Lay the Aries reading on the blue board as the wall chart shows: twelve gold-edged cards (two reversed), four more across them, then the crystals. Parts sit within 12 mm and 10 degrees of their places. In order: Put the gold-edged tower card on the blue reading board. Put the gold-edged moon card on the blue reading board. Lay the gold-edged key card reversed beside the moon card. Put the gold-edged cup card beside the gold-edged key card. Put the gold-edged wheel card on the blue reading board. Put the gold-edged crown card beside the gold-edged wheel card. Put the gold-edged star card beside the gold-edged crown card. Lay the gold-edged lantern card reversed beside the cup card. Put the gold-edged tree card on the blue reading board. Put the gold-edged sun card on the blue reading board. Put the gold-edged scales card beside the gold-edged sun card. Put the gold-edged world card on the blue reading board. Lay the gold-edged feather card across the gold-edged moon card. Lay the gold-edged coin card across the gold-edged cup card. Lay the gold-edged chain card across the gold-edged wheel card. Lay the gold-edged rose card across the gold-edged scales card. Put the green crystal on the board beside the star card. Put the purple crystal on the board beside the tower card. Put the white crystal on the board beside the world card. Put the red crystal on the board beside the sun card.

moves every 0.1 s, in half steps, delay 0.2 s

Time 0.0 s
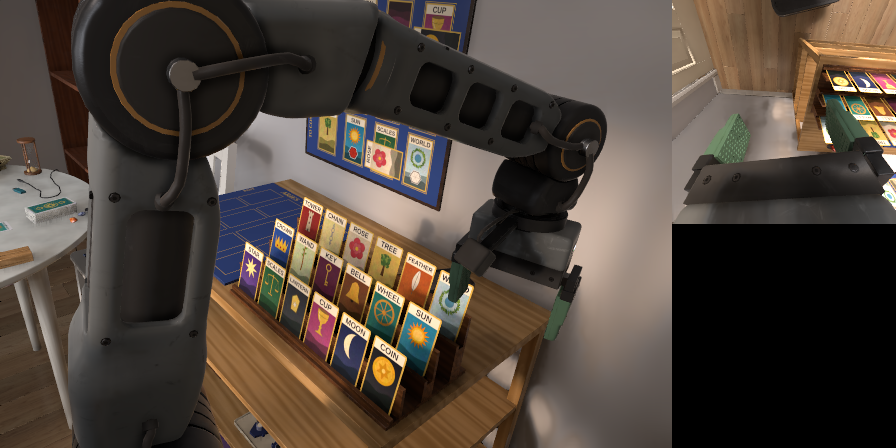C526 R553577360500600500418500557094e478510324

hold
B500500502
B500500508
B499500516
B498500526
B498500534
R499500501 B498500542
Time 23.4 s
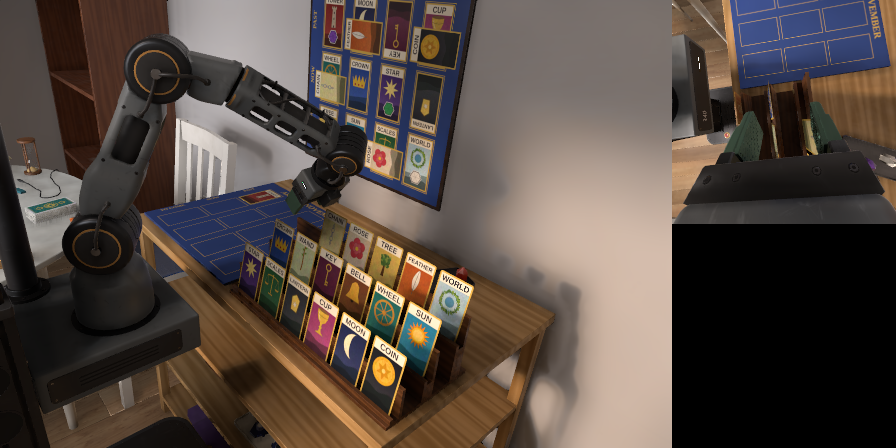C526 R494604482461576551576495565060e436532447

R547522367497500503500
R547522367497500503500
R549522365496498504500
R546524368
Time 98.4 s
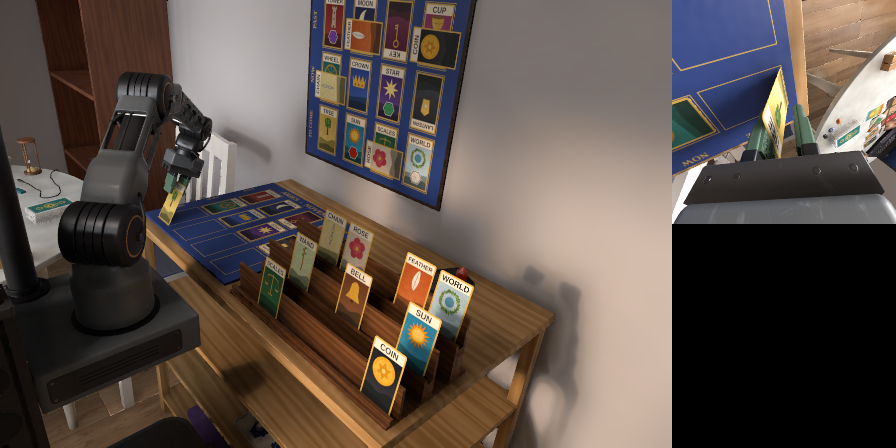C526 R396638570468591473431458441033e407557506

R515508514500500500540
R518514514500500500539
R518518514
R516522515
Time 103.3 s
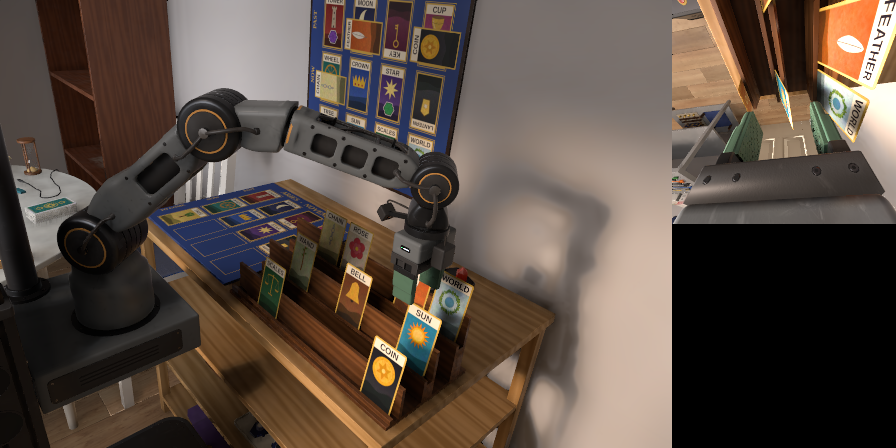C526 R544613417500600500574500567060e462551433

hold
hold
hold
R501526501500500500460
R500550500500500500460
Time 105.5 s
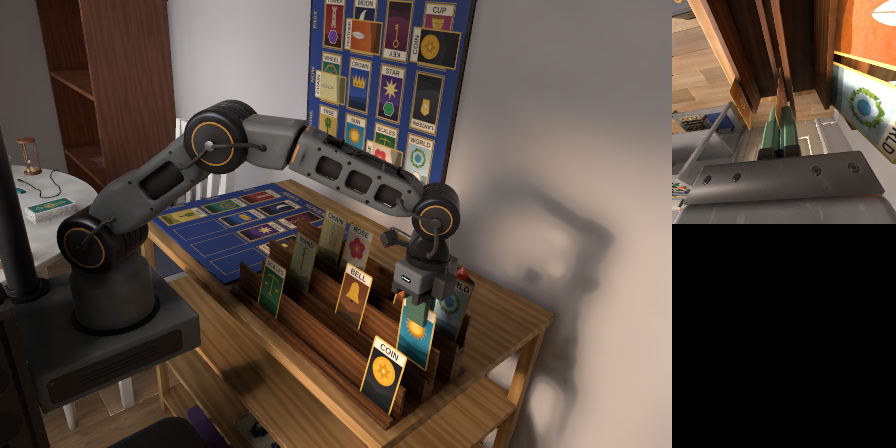C526 R543619414500600500576500566000e462551432

R461422540499500501500
R441436563497500503500
R423448579497500503500
R411468590497500505500
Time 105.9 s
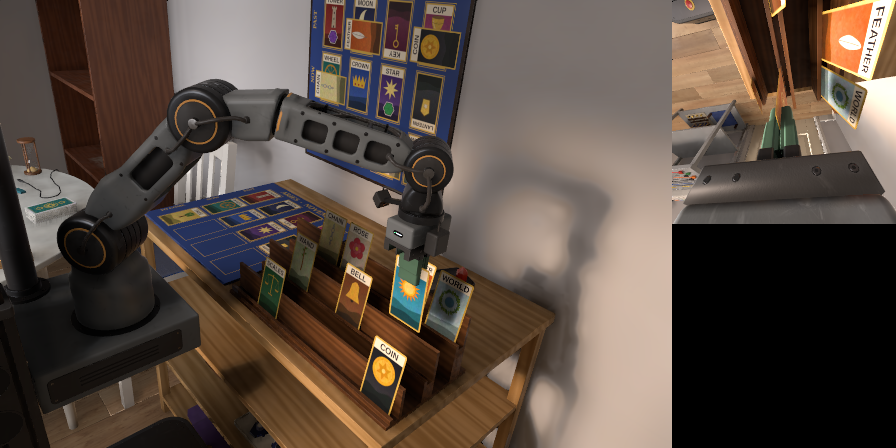C526 R535602422499600499576501565000e452542436

R406486595495500507500
R407502597495500507500
R407506597495500507500
R407508597495500507500
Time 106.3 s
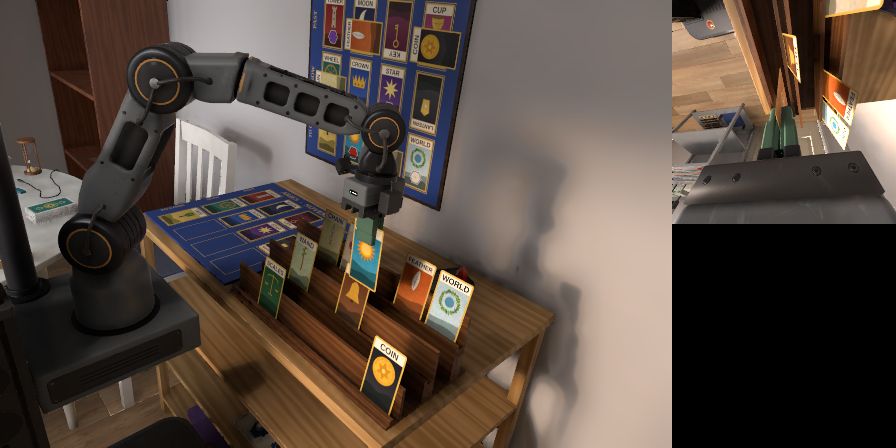C526 R517598441496600496576506565000e435532444

R405510598497500508500
R406512595497500508500
R406510595495500507500
R405510598494500508500
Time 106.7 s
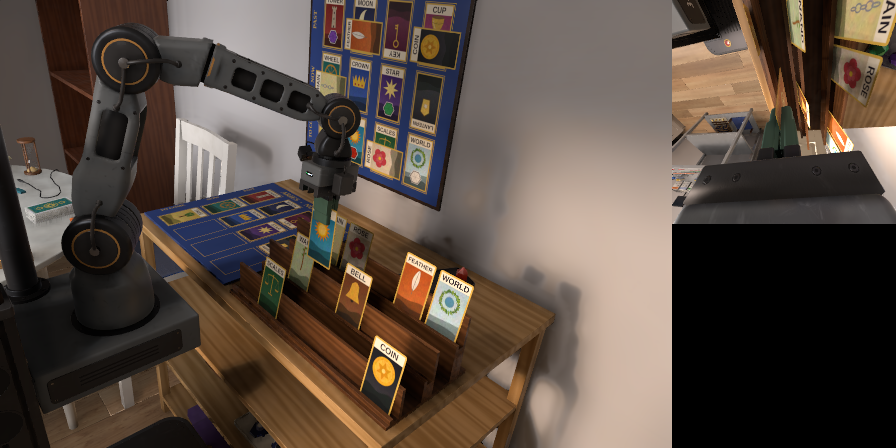C526 R497600461492599492575512565000e421528447

R405512598495500510500
R407518597495500510500
R408522596497500508500
R408528596495500507500
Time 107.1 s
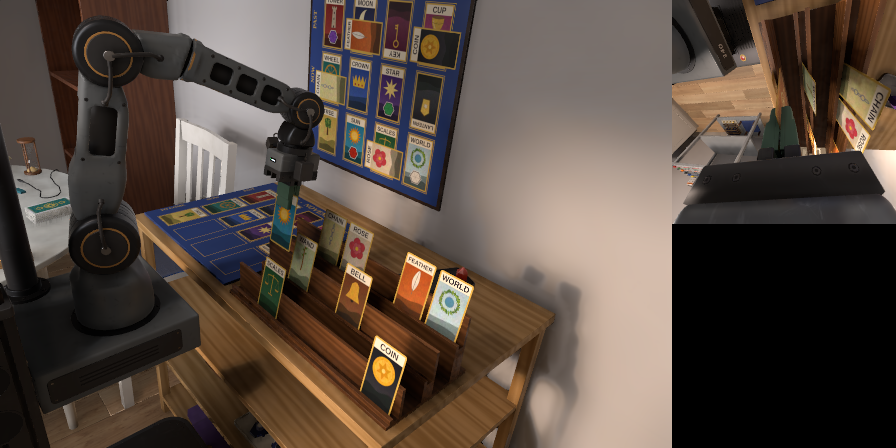C526 R478602481487598488574518564000e413526448

R408536596495502507500
R410540594494502508500
R410540594495500510500
R410540594497500508500
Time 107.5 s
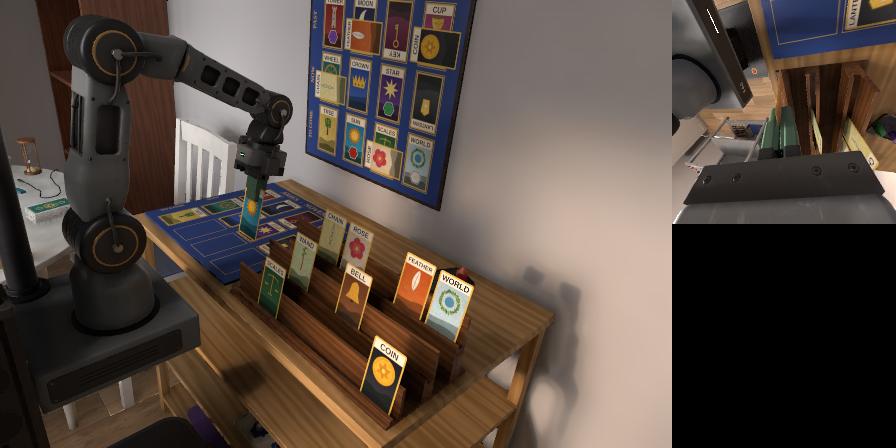C526 R459609500482597483574524563000e413527452

R410540594498500507500
R411540596497500505500
R411542596495500507500
R410542597497502508500
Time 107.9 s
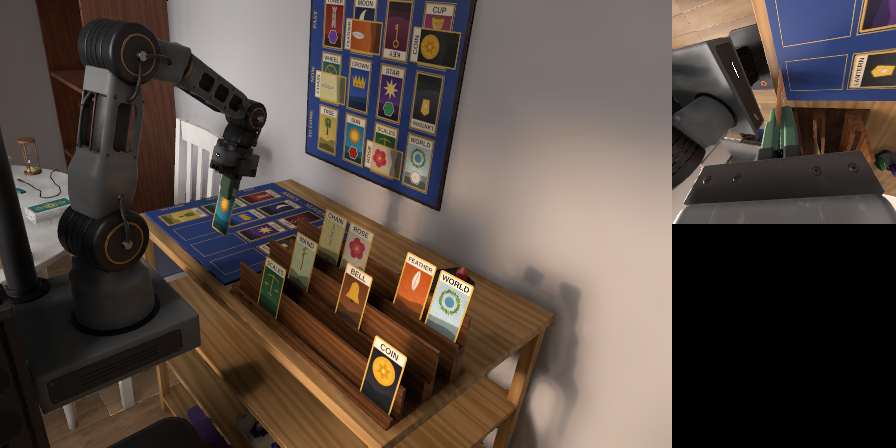C526 R440617519478596480572530563000e415529463

R410542594498502507500
R417542587498500504500
R425542578498500504500
R441546563
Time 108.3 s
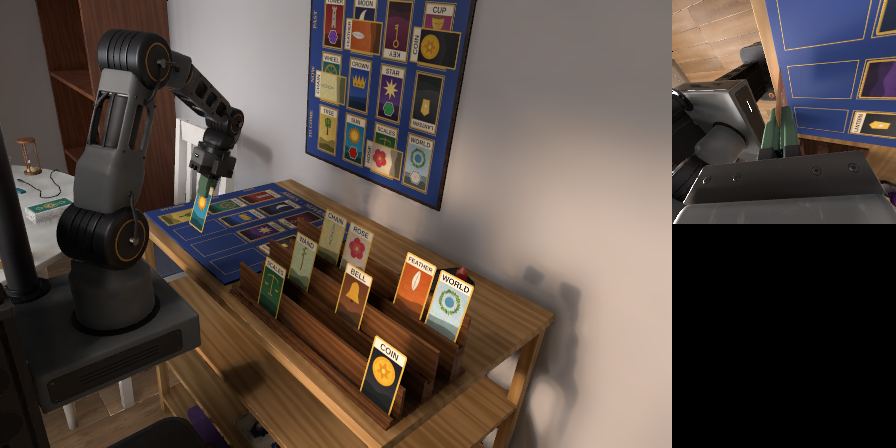C526 R422625538475594477571534561000e414535479

R458550546
R474546528
R486536518
R495520507
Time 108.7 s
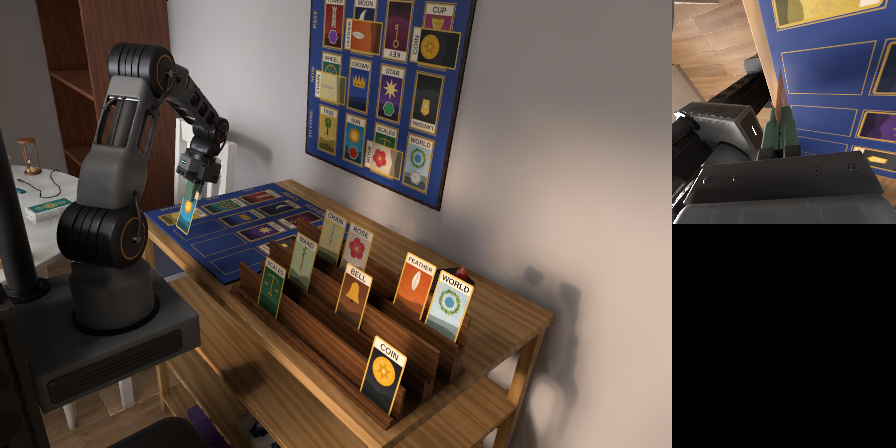C526 R413634548473594477571535561000e413541489

hold
R500502500
hold
R500502500499500501540
R501502501497500503540
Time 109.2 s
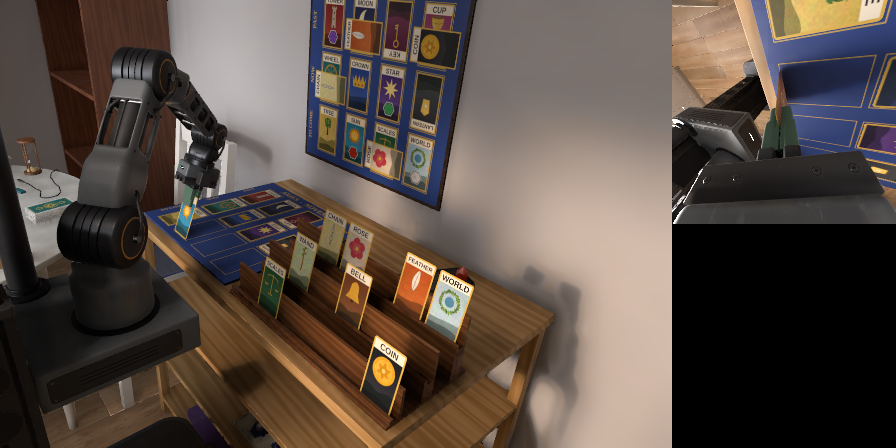C526 R412637549473594477571535561000e413542491

R504502502497500505540
R505502503495500507540
R507502505494500508540
R508502509496500504540
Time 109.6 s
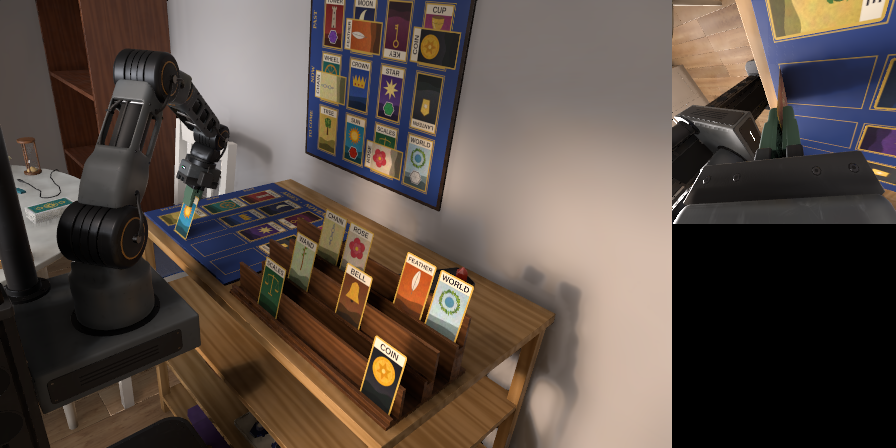C526 R413637549470592475570539560012e414543492

R511502509499500501540
R512504511500500500540
R515508511500500500540
R518514514500500500540
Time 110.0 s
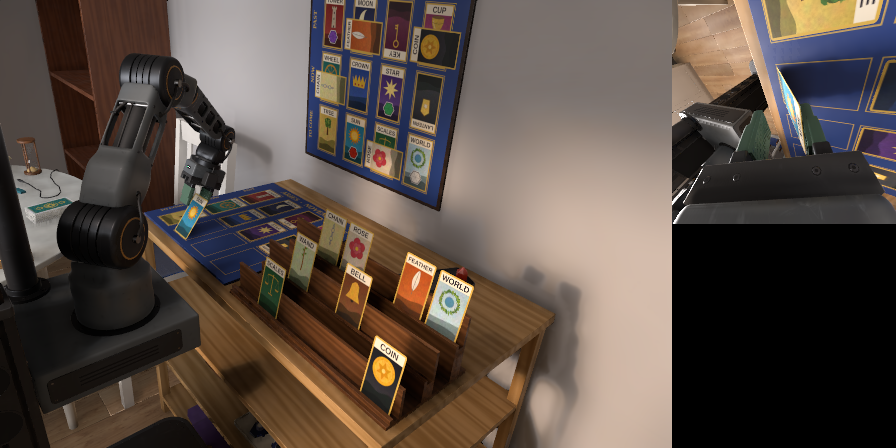C526 R415638551468591473569542559048e415546495

R517518517500500500537
R516522515
R515526514
R514530509
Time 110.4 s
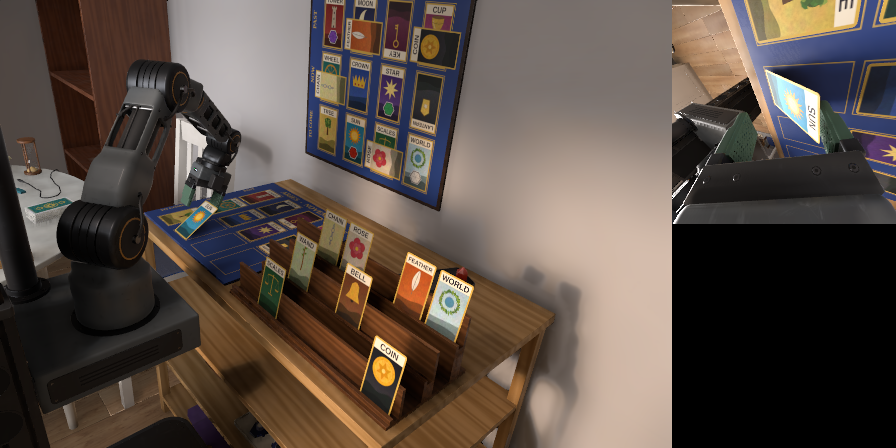C526 R418641554468591472569542559084e417549498

R512532511
R511520509
R509504508
R505496503
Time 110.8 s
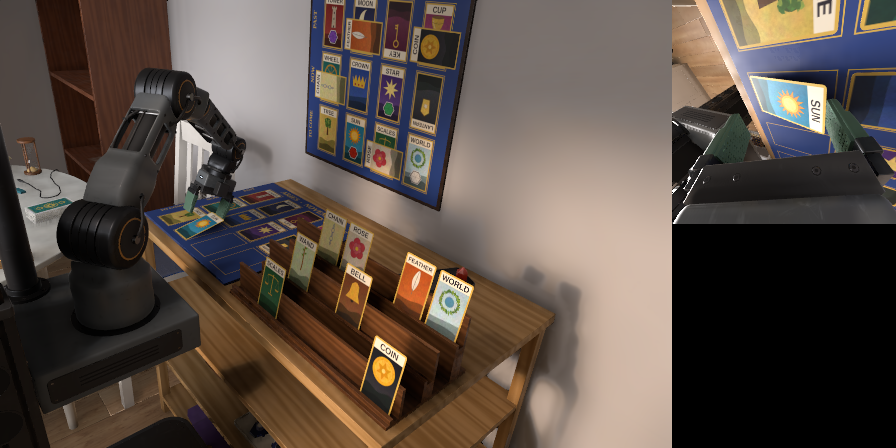C526 R421647556468591472569542559094e419554502

hold
hold
R509488484501500499466
R520478466
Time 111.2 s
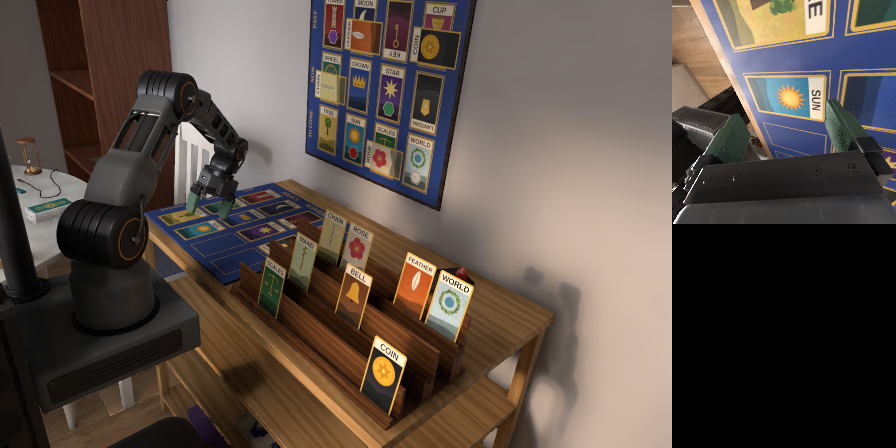C526 R421647557468591473569542559094e419554502

R536468441503500497500
R547468423506500495500
R556466404508500491500
R564466392509500489500
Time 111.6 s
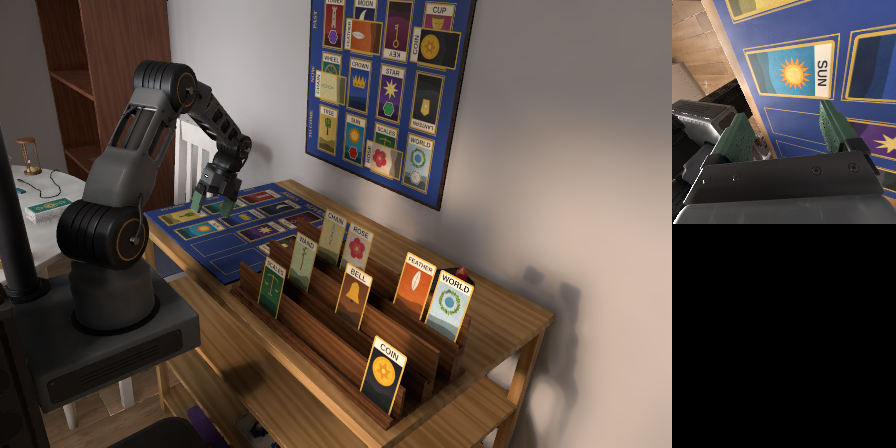C526 R428641546470592475570539560072e421545493

R569468388508500488500
R569468388509500486500
R569468388511500485500
R569466385511500485500
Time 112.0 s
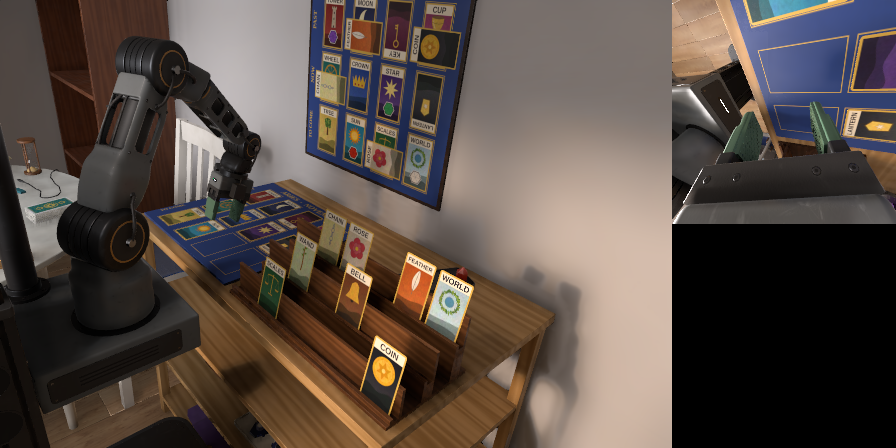C526 R441634523478596482573529562060e421533474

R569468385511498485500
R570468386511498485500
R572470385511500485500
R570472386509500486500
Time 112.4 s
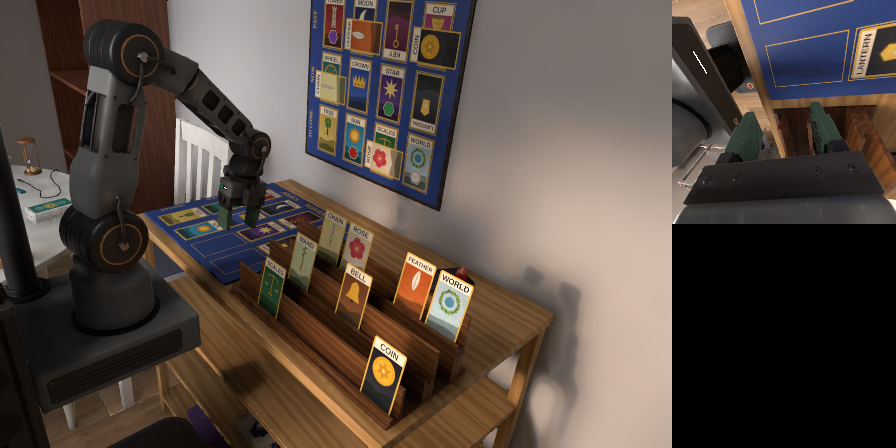C526 R456627500488599490574516565060e415527455

R567474389508500488500
R565476396506500489500
R557482408505500490500
R547492423503500492500
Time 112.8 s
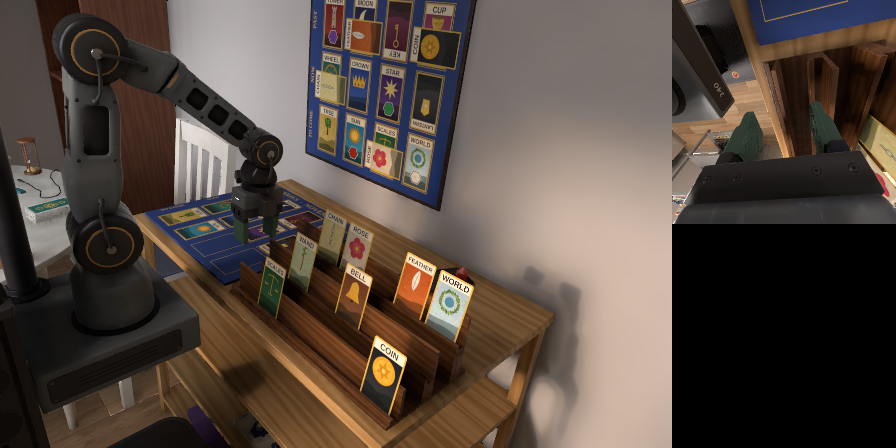C526 R468623479495600497576506565060e409526446

R536502441
R526508458500500497500
R517508477
hold
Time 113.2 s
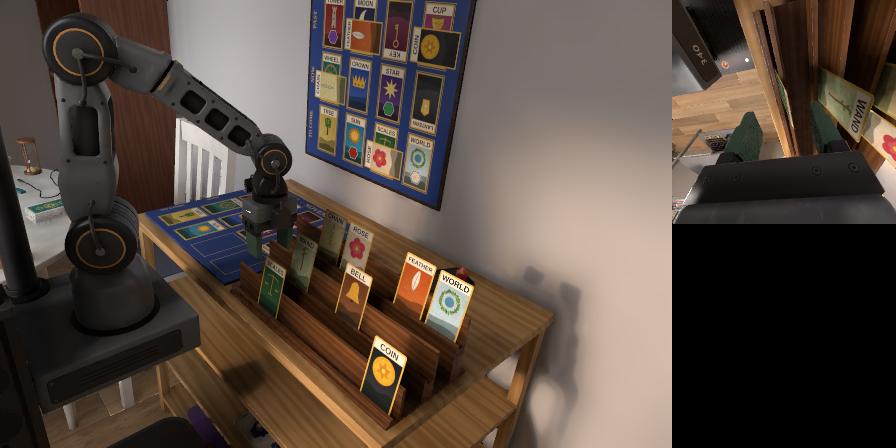C526 R477622464499600500576501565060e408526445

hold
hold
R501526501500500500460
R500550500500500500460
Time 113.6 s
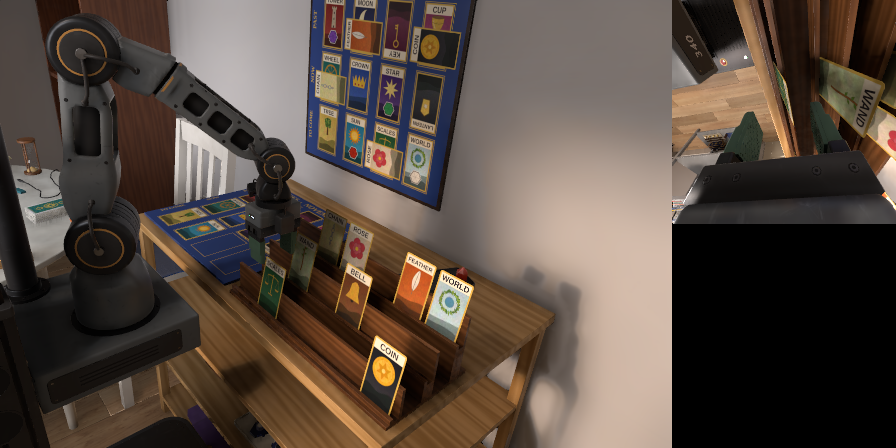C526 R478622463500600500576500565060e409526445

R497560497500500500460
R495548494
R493532493501500499460
R492518491500500500460
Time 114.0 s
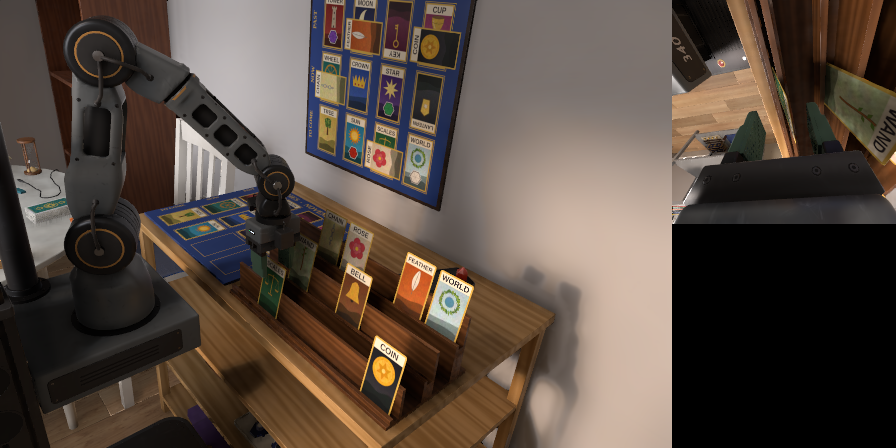C526 R477633462500600500576500565043e415526446

R493506493500500500466
R495500497
hold
hold
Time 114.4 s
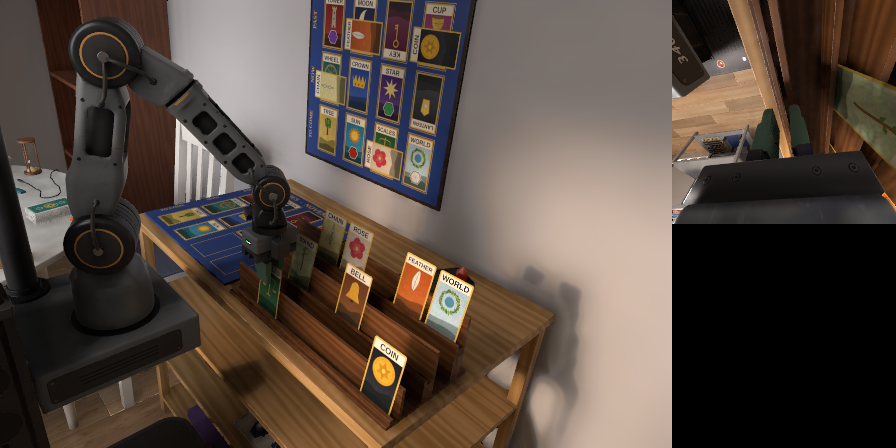C526 R476635461500600500576500565007e416526446

R500500500
hold
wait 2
R500478500
R500452500
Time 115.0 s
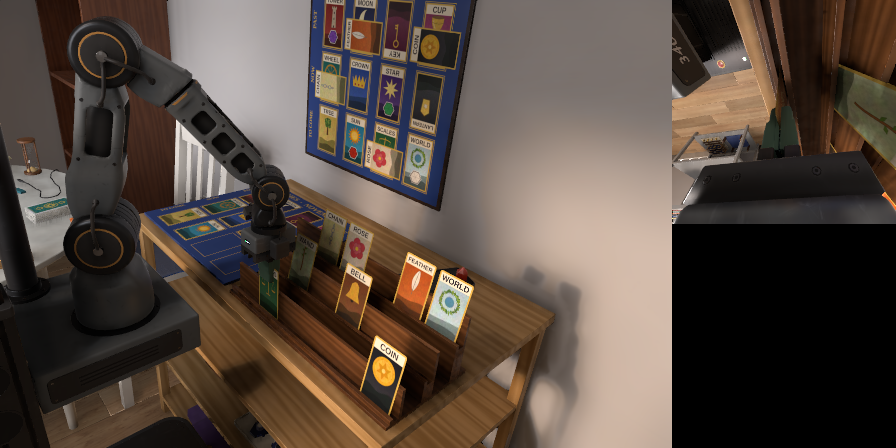C526 R476635461500600500576500565000e416526446

R497428503
R494418511
R481428527499500501500
R468448545497500505500
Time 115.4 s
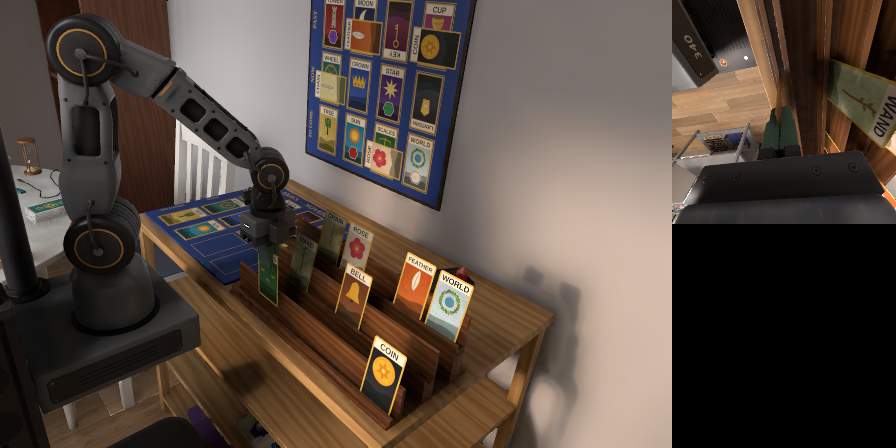C526 R475622462500600500576500565000e406526444

R452474570494500508500
R440492592491500511500
R429502607489500512500
R422508613488500516500
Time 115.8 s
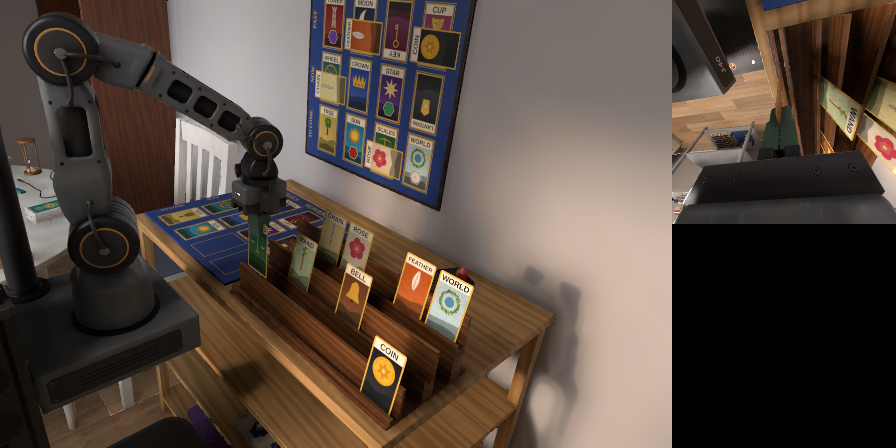C526 R466615475496600495575506565000e401526442

R420516615486500518500
R420524617486500518500
R420534615489502518500
R423542612489502518500
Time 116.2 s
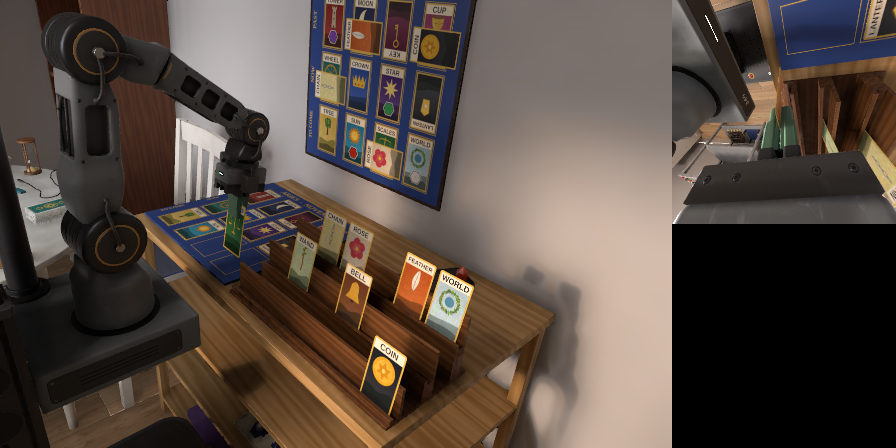C526 R450617499485598485574521564000e410526450

R428546605489500515500
R432548598492500512500
R446552578497500508500
R462554556497500505500
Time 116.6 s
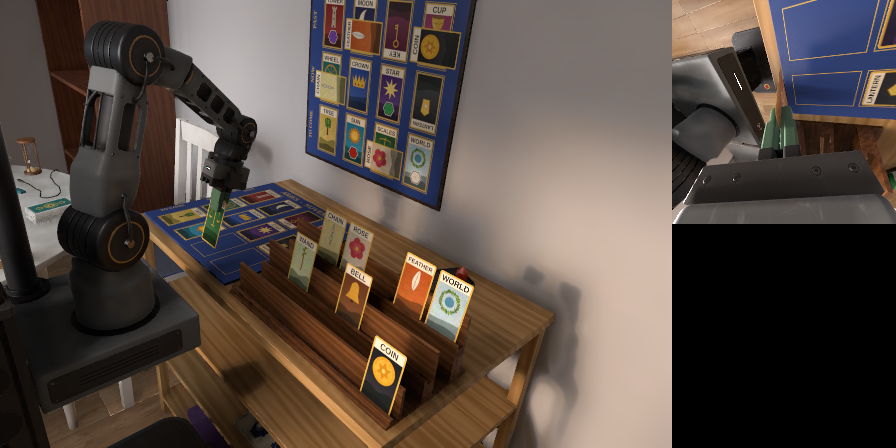C526 R435626520476594478571533562000e416530468

R478550536
R488540519
R495522507
R499508501
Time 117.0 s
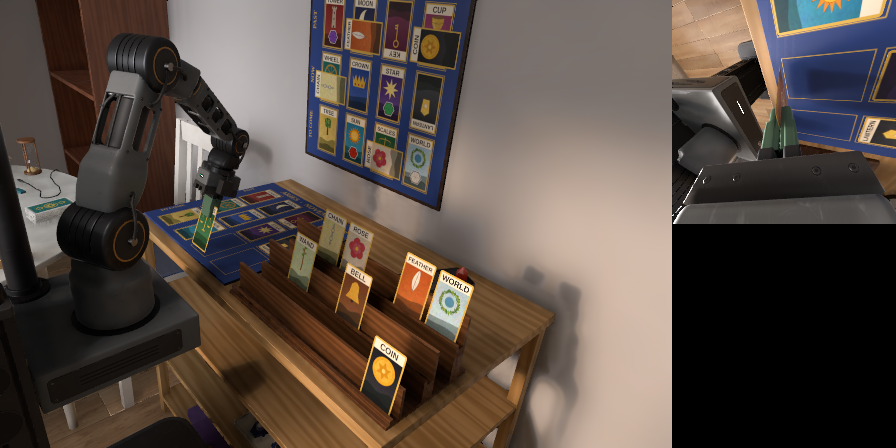C526 R429636529474593476571536561000e418535479

hold
hold
R503502500498502504540
R504502502495502507540
R505502503494500508540
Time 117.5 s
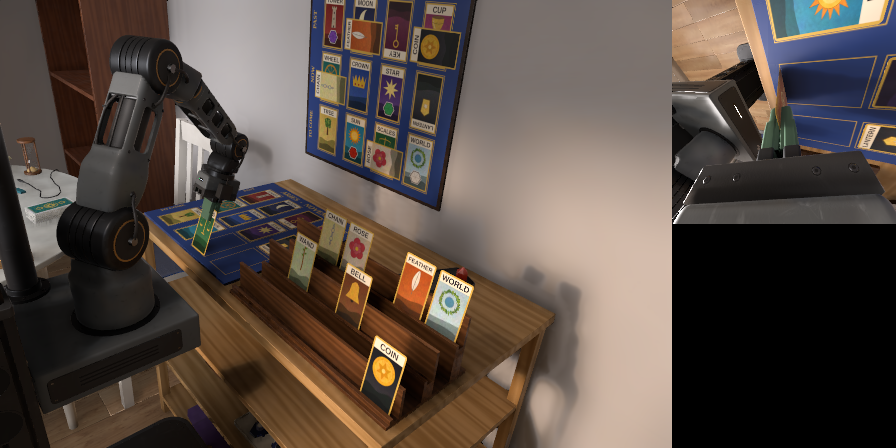C526 R429637529472593476571536561000e418536480

R504502504494500505540
R507502507496500504540
R511502509499500501540
R514506509500500500540
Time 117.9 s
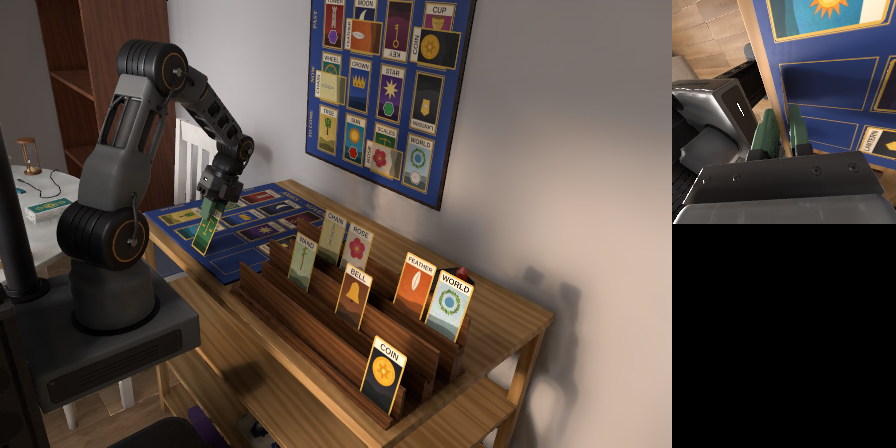C526 R430637530468591473569542559024e420538483

R515508511500500500540
R516514515500500500540
R517518517500500500540
R516522515500500500533
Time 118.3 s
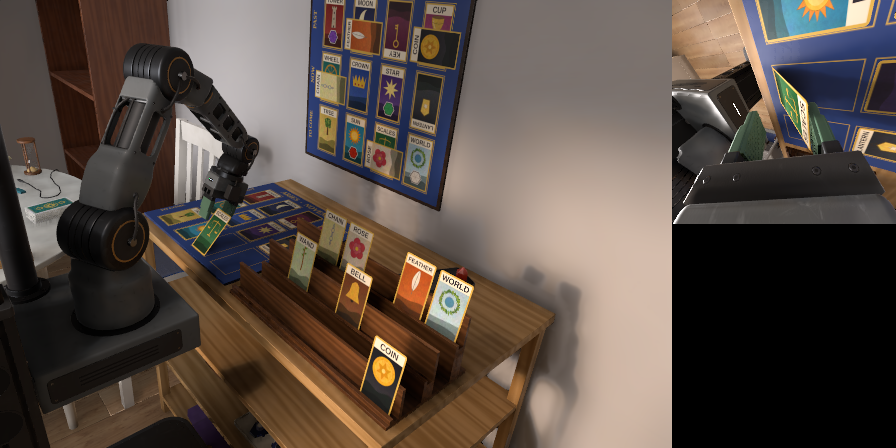C526 R433639532468591472569542559060e422540485

R515526511
R512532511
R512532511
R511520509
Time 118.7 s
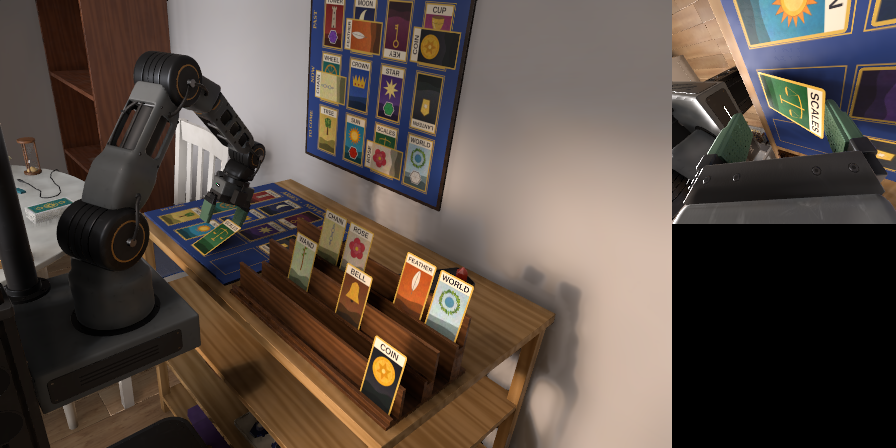C526 R436644535468591472569542559093e425544490

R509504508
R505496503
hold
hold
